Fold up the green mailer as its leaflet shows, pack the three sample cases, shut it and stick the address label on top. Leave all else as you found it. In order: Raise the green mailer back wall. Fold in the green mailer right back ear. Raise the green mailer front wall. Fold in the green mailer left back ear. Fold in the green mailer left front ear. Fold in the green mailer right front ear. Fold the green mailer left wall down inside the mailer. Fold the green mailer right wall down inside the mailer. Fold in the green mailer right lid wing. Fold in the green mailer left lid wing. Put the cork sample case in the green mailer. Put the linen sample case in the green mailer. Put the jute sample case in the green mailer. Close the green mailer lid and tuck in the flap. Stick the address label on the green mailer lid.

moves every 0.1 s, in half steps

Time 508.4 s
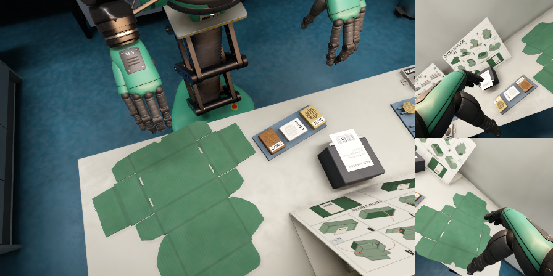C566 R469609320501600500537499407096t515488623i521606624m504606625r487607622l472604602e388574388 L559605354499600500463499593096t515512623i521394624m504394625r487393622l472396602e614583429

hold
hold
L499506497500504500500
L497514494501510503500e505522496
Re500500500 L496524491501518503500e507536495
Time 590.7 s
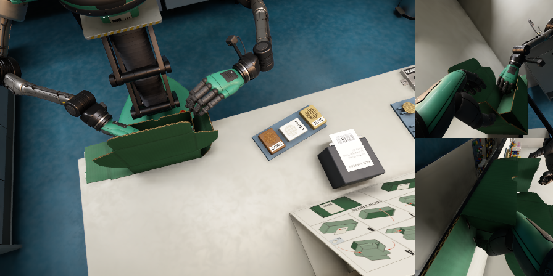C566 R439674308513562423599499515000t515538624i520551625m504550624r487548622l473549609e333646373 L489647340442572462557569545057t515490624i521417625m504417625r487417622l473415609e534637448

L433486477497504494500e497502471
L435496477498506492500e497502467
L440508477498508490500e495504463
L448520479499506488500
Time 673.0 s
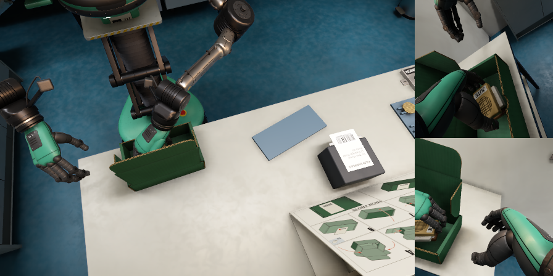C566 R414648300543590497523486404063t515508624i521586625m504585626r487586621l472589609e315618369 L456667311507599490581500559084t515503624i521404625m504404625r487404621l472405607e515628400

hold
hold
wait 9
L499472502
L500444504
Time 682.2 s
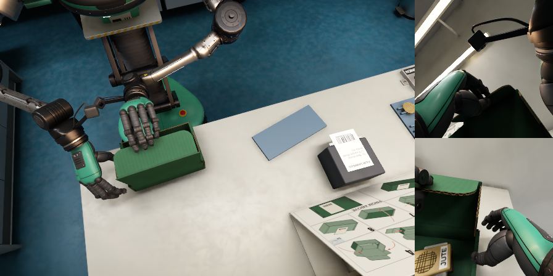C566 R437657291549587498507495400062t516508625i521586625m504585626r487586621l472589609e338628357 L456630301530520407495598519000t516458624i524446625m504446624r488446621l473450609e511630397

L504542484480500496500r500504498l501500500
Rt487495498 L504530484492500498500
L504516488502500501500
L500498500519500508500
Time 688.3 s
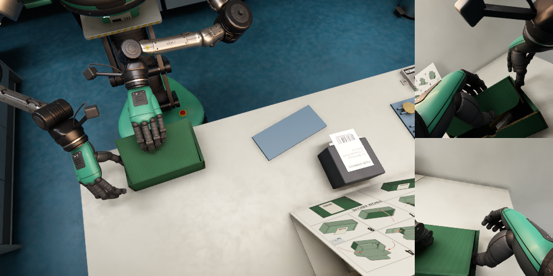C566 R437657291549587498507495400063t516508624i521586625m504585626r487586621l472589609e337628358 L453650315502591459472540587048t515486624i521423625m504423625r487423622l472422609e515633403

L499532506488500496500t500490500i500503500r500501500l500505500
Rt488497500 L501516498t501489499
hold
Lt501492499i500503499m500503500r500502500
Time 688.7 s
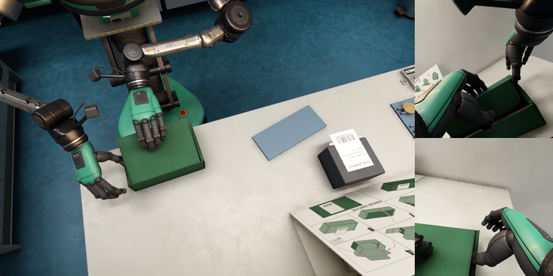C566 R436657291549587498507494400062t517509625i521586625m504585626r487586621l472589609e337628358 L452653317504588453473546585045t515483624i521424625m504423625r487424622l472427609e516635405

Rt487497499 Li500504499
hold
L500510496514500503500
Rt487496499 L499514497528498503500t500495499i500502500m500502500
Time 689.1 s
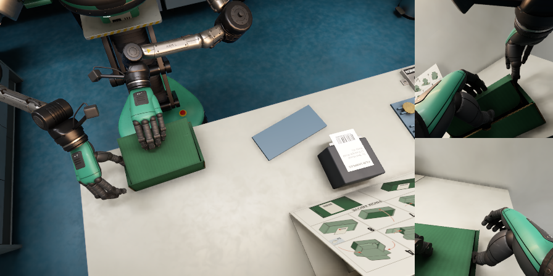C566 R437657291549587498507495400062t516508625i521586625m504585626r487586621l472589609e337628358 L452653317504589454473545585044t515483624i521425625m504423625r487424622l472427609e515635404

R500530500 L499514497534498505500t500499500i500501500m500501500r500500499
R498526499 L499516497536498506500t500501500i500499500m500499500r500499500l500499500
R499512497t487495498 L500516500536498506500t500501500i500498500m500499500r500497500l500498500
R495496497t488495498 L500514500534498505500i500497500e484484475
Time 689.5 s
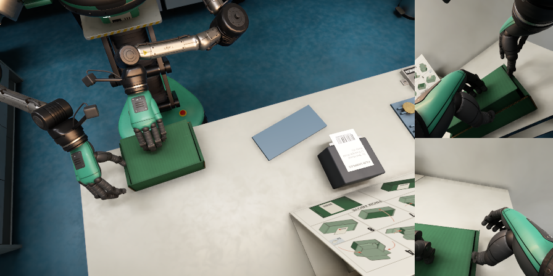C566 R436657291548588499507495400062t515508625i521586625m504585626r487586621l472589609e337628357 L452656318502598479470520593046t515485624i521425625m504422624r487424622l472426609e512633400

R472482497e475482505 L499512502532498504500i500498500
R451470494t497498500 L498510504529500502500
R444468495t507502501 L494508506520500501500
R451478499t509503501 L497510505515500501500
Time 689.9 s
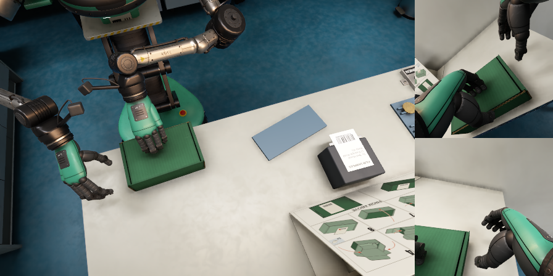C566 R428652290548588497506493400066t507504624i521586625m504585626r487586621l472589609e331624359 L451659319500600499469501595049t515485624i521421625m504422625r487422622l472425609e509631396

R471490498t507503501 L499508502512500502500m500501500
Rt504502500 L499506502511500501500i500502500
L501488507500500500500
L504468514489500499500i500503500
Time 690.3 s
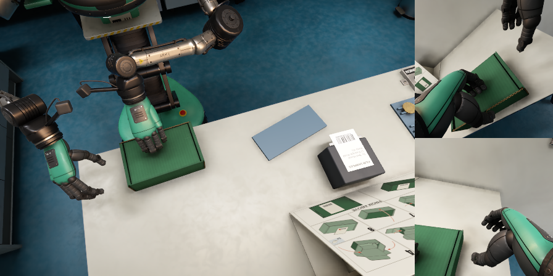C566 R425651289547588497507493400063t514508624i521586625m504585626r487586621l472589609e328623361 L451659320500600506469495595048t515485624i521421625m504422625r487422622l472425609e507630395

L516452520480500496500i500501500r500498500l500497500
L531452528474500493500i500499500m500499500l500493500
L542456536471500491500
L547460539469500490500i500498500
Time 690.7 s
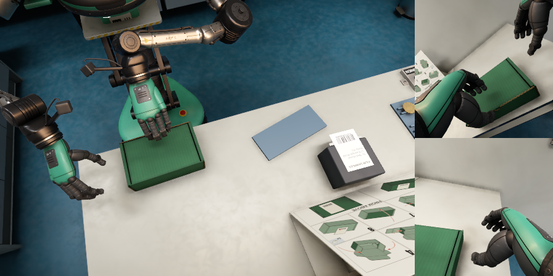C566 R425651289548588497507493400063t515508624i521586625m504585626r487586621l472589609e328623361 L457649325504599487470514594048t515485624i521423625m504422625r487421622l472419609e516629401

L549460540468500487500
L546464536472500489500
L529478522483500493500
L509492509
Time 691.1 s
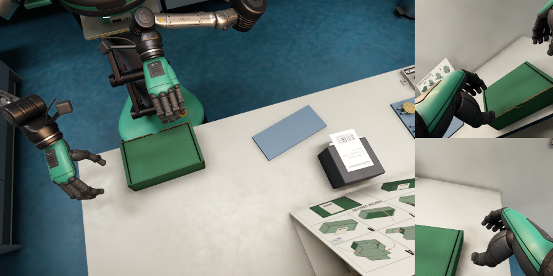C566 R425651290547588497507493400063t515508624i521586625m504585626r487586621l472589609e328623360 L466641332510594468471534590049t515485624i521421625m504421625r487421622l472419609e525628411

L500500500
L499502497500500500500
L500500500
Le504494497
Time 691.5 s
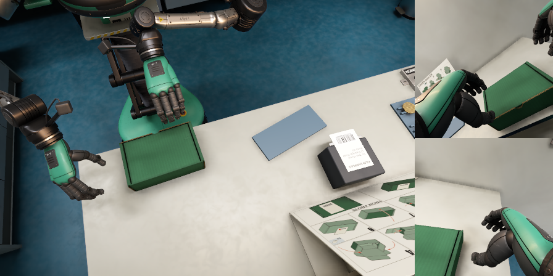C566 R425651289547588497507493400063t515508624i521586625m504585626r487586621l472589609e328623360 L466641331511594467471534589049t515485624i521421625m504421625r487421622l472419609e525628411

hold
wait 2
L500500500
hold
L501498503
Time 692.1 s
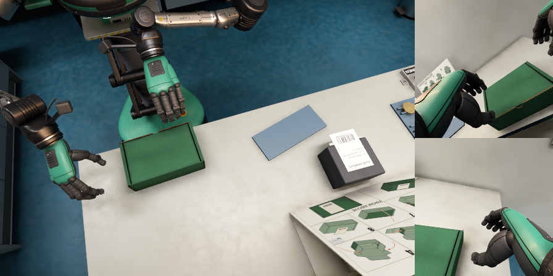C566 R425651289547588497507493400063t515508624i521586625m504585626r487586621l472589609e328624360 L466641332511594467471534589049t515485624i521421625m504421625r487421622l472419609e526627411

hold
L499498502
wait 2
Lm500500501
Lt500503501i501495502m500498501r500502500
Lt500512501i501489502m501491501r500516493l501508500
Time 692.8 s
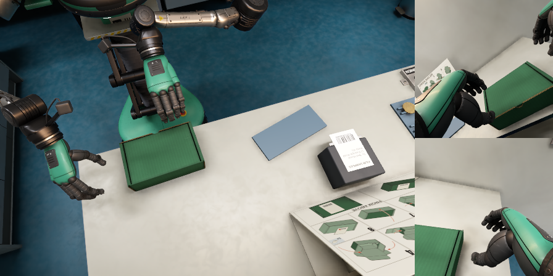C566 R425651289547588497507493400063t515508624i521586625m504585626r487586621l472589609e328624360 L466641332511594467471534589049t515485624i521421625m504421625r487421622l472419609e526627411

Lt500520500i502480500m501481501r502536474l504526492
Lt500522498i502482498m502477500r503535455l507542469
Li502487498m502482499r503519455l505532456
Li501493498l502513465
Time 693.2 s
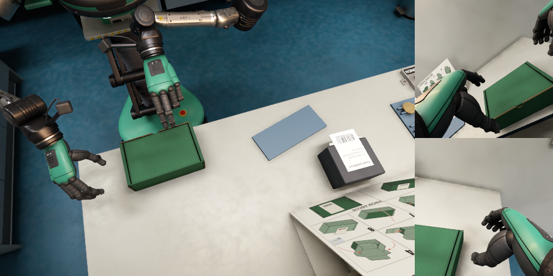C566 R425651289547588497507493400063t515508624i521586625m504585626r487586621l472589609e328624360 L466641332511594467471534589096t515510624i523398625m506397626r490461577l479461579e526627411

Lt500502499l501501484
hold
Lt500501500i500499500r500500499l501500498
hold
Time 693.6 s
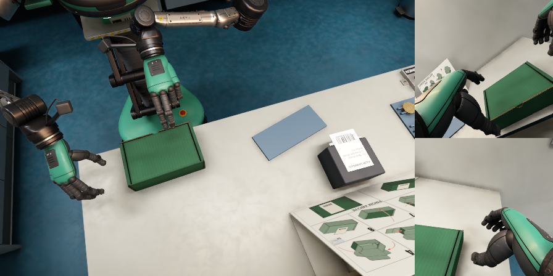C566 R425651289547588497507493400063t515508624i521586625m504585626r487586621l472589609e328624360 L466641332511594467471534589096t515512623i524394624m507394625r490460567l479462563e526627411

Ll500500498
hold
hold
R499498502499498502500t500501500m500499500r500499500l500499500 L504500502t500499500i500503501m500501500l500499499
R502494510495486504500t500507500i500494500m500494500r500494500l500494500 L520500501496500498500t500494501i500509501m500506500
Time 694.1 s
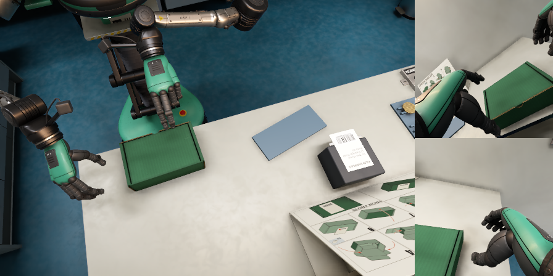C566 R425651289547588497507493400063t515508624i521586625m504585626r487586621l472589609e328623360 L466641332511594467471534589096t515512623i524394624m507394625r490460566l479462561e526627411

R501490519492474507500t500512500i500489500m500488500r500488500l500489500 L538498500492502498500t500489501i500514501m500512500l500499499
R501488523490468510500t500512500i500488500m500488500r500488500l500489500 L549498501490502497500t500485501i500512500m500512500
R503486524489466512500t500511500i500488500m500487500r500488500l500489500 L551500502492502498500t500486501i500511500m500512500
R503486524490466510500t500509500i500489500m500494500r500495500l500490500 L549502501492502498500t500487500i500510500m500512500
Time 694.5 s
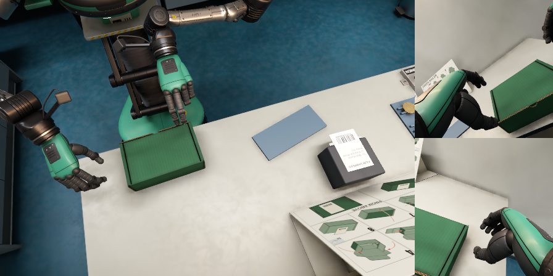C566 R425649294541591500529487405036t515521624i521573626m504571626r487572621l473575609e326621361 L476641332512592462473540588072t515496625i524411626m507408625r490460566l479461560e532626420

R501488523488466509500t500504500i500494500m500494500r500495500l500496500 L547500500490502497500t500494500i500504500m500510500
R501488523488466509500t500503500i500497500r500496500l500497500 L548500499490502497500t500496500i500503500m500505500
R503488524490466510500i500498499m500498499r500497500e494482499 L550500500490502497500t500497500m500501500
R503486524490466510500t501509498i500494499m500497499 L549500501490500497500t500488499i500506499m500504499r500499498l500500498
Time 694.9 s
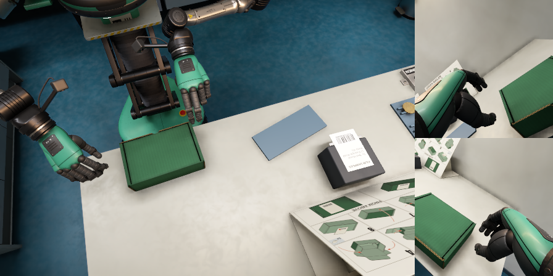C566 R425646299534594502553483417024t515526624i521566625m504565626r487566621l473569609e324619361 L486641331513589456475546585057t515489625i524417626m506417625r490460566l479461560e537623430

R503486524490468510500t500501500i500499500m500500499 L549498501490500497500t500499500i500501500m500502500r499500500l501500500
R503488524490468510500i500502500m500501500 L547500500492502498500m500501500l500500501
R503488524490466510500t499497501 L549500501492502498500m500499500r500500501l500500501
R503488524490466510500i500501500 L549502501490502497500m500499500e513472543
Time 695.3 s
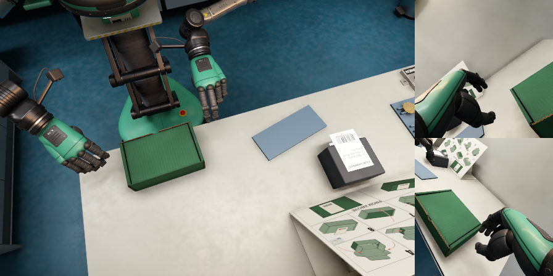C566 R426644303527596501570482431022t515528624i521565625m504565625r487566621l473568609e323617361 L495641331514586451477551583053t515487625i524419626m506419625r490460566l479461560e541619440

R503488524490466510500 L550500500490502497500
R503486524490466510500 L548500499490502497500
R502488526487466511500 L547500500490502497500
R502488526487466511500 L549500501490502497500
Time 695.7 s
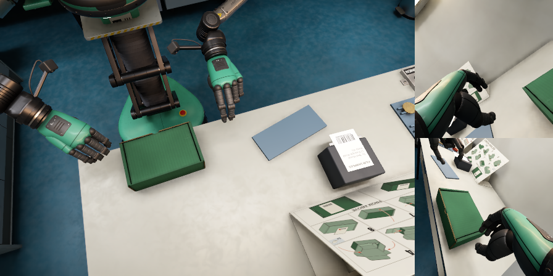C566 R426641309518598498588483455023t515528624i521565625m504566625r487566621l473568609e324615360 L507641331515581444479558579054t515488625i524418626m506418625r490460566l479461560e543614449

R501490523490470510500 L546500500492500498500
R501492514494482506500 L530500500
R500498504499492502500 L509500500498500499500
hold
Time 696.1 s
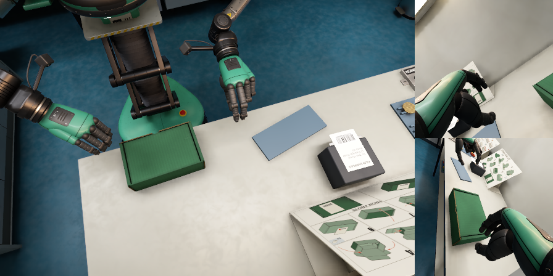C566 R426640312513599495594486469023t515528624i521565625m504566625r487566621l473568609e325615360 L513641331516579441480561576054t515488625i524418626m506418625r490460566l479461560e543612452

hold
L500498500
hold
B501503500
B502511500
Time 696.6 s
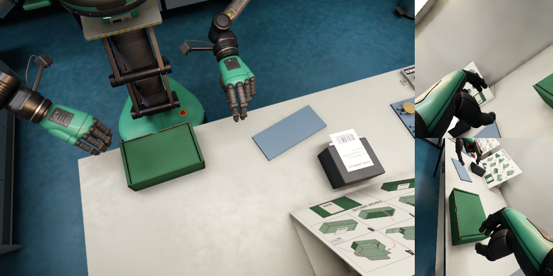C566 R426640312514599496594486469023t515528624i521565625m504566625r487566621l473568609e325615359 L513641331516579441480561576054t515488625i524418626m506418625r490460566l479461560e544612452

B505522499
R508498502 B507534498
B510544498
B512552498
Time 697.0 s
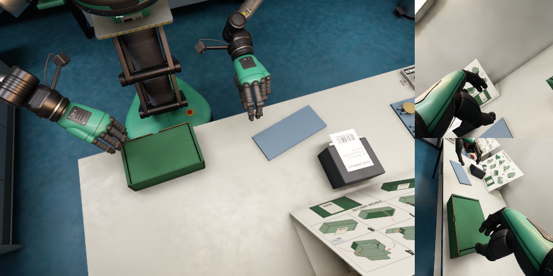C566 R439640313514599496594486469023t515528624i521565625m504566625r487566621l473568609e338615361 L526641331516579441481561576054t515488625i524418626m506418625r490460566l479461560e557612453

B513559498
B514563498
B514565498
B514565498
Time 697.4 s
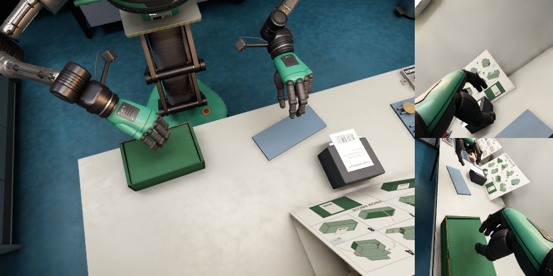C566 R465640315513599496594486468023t515528624i521565625m504566625r487566621l473568609e365615363 L552641332515579440481561577054t515488625i524418626m506418625r490460566l479461560e584612454

B514564497
B513559497
B512552498
B510544499
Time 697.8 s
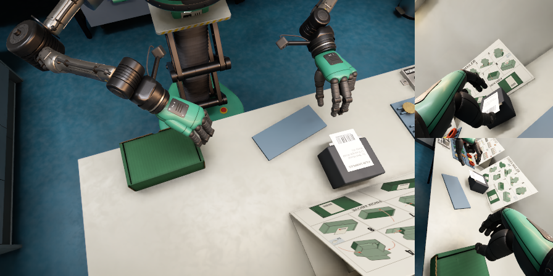C566 R491640317513599495594486468023t515528624i521565625m504566625r487566621l473568609e390615365 L578641333514579440481561577054t515488625i524418626m506418625r490460566l479461560e610612455

B508534499
B505523499
B502511500
hold
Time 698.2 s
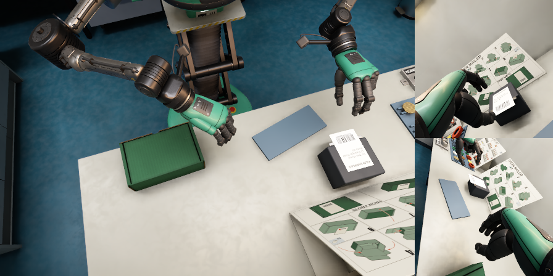C566 R502640317513599495594486468023t515528624i521565625m504566625r487566621l473568609e401615366 L589641334514579440482561577054t515488625i524418626m506418625r490460566l479461560e621612455

hold
hold
hold
hold
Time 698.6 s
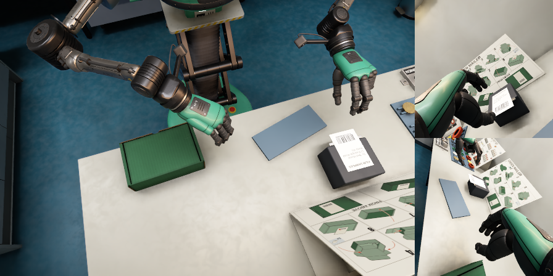C566 R500640317514599495593486468023t515528624i521565625m504566625r487566621l473568609e400615366 L587641334515579440482561577054t515488625i524418626m506418625r490460566l479461560e620612455

hold
hold
hold
L501516498492500498500t500496500i500504500m500504500
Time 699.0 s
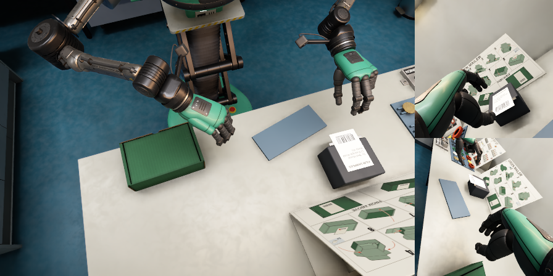C566 R501640317513599495594486468023t515528624i521565625m504566625r487566621l473568609e400615366 L588641334515579440482561577054t515488625i524418626m506418625r490460566l479461560e620612455

L504536497482500495500t500495500i500505500m500509500
L503546499478500495500t500495500i500505500m500505500
L501544498478500495500t500496500i500506500m500505500
L499544497480500496500t500496500i500505500m500503500
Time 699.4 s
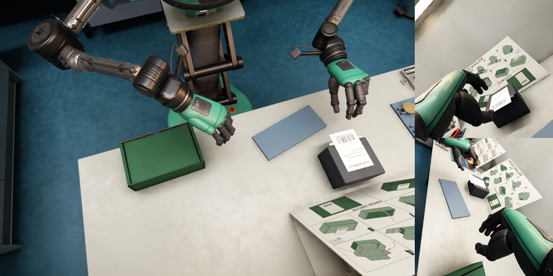C566 R501640317513599495594486468023t515528624i521565625m504566625r487566621l473568609e400615366 L589649333517569430484572567042t515482625i524425626m506425625r490460566l479461560e619617456

L500542496480500496500t500496500i500506500m500505500
L503536490480500494500t500495500i500505500m500505500
L504532484484502496500t500495500m500503500
L507524474490502497500t500495499i500503499
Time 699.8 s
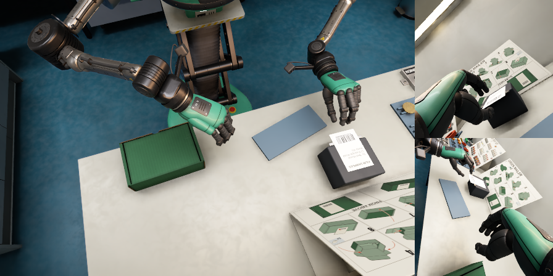C566 R501640317513599495594486468023t515528624i521565625m504566625r487566621l473568609e400615366 L589657331519559421486581557031t515477625i524431626m506431625r490460566l479461560e617624454

L509516466t500498500i500500499
L510508460i500499500
L508506459t500499500i500502500m500502500
L507502474t500496500m500504500
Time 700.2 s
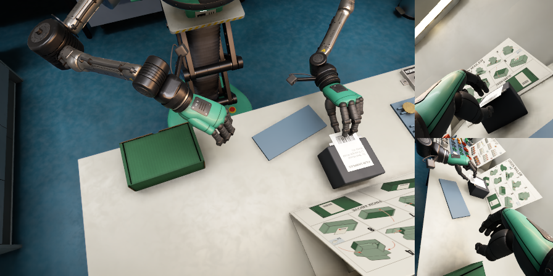C566 R501640317513599495594486468023t515528624i521565625m504566625r487566621l473568609e400615366 L591660323519557420487582556028t515475625i524432625m506432625r490460566l479461560e615630449

Lt500497499i500499500m500501500
L500496500t500492498i500502500m500503499r500500498l500500499
L499496502t499496500i500504500m500504500r499500500l501500500
L499496502t499498501r500500501
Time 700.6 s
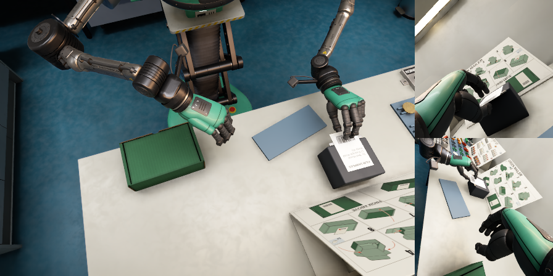C566 R501640317513599495594486468023t515528624i521565625m504566625r487566621l473568609e400615366 L591659321519557420487582556018t515468623i524435625m506436625r490460565l479461559e614630448

L500496500t500499501i500504500m500504500r500500501
L500496500t500497500i500504500m500505500
L500496500t500496500i500504500
L500496500t500496500i500504500m500504500
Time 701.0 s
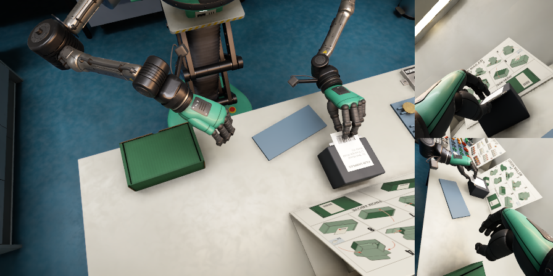C566 R501640317513599495594486468023t515528624i521565625m504566625r487566621l473568609e400615366 L591659321519557420487582556010t515466624i524440625m506441625r490460566l479461560e615630448

Lt500496500i500504500m500505500
L500496500t500496500i500504500
Lt500496500i500504500m500505500
Lt500496500i500505500m500504500
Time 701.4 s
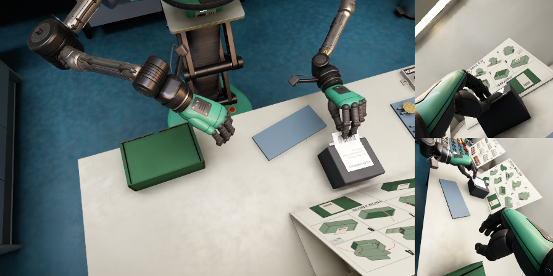C566 R501640317513599495594486468023t515528624i521565625m504566625r487566621l473568609e400615366 L591658321519557420487582556001t515462624i524444625m506446625r490460566l479461560e615629448

Lt500495500i500505500
Lt501494498i499502499m500503498r500500499l500500499
Lt501487495i498504498m499505497r500500497l500500498
L499498497t502483492i498506496m499508495l500500497
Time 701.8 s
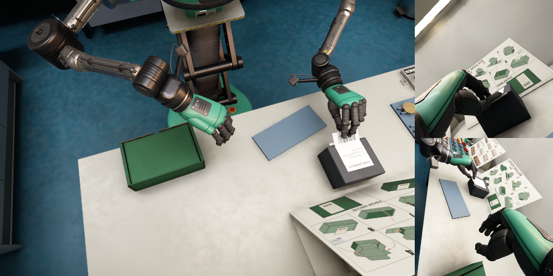C566 R501640317513599495594486468023t515528624i521565625m504566625r487566621l473568609e400615366 L591658321519557420487582556000t515460625i523447625m507447625r490460565l479461559e615629448

L501482494r500500497
L501464489t502484494i498508497m499509496r500500497l501500497e506484492
L503452486r500500497
L504446484r500500497l501499498
